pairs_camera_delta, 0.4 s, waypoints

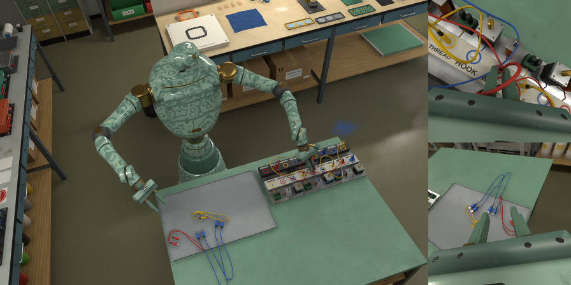R -246 293 1607, 70 71 8, -60 65 -45, 40. L 524 139 1871, 41 87 28, -80 49 -34, 11. Base. Camera 1640, -9 -64 -77

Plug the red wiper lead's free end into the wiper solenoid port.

R: position x=+0 y=+0 z=+0 rotation rx=+0.1 ry=-0.3 rz=+0.5 | L: position x=+0 y=+4 z=+4 rotation rx=+0.4 ry=-0.2 rz=+0.1 grip=-11 | base forward=+0 left=-1 turn_left=+0.0
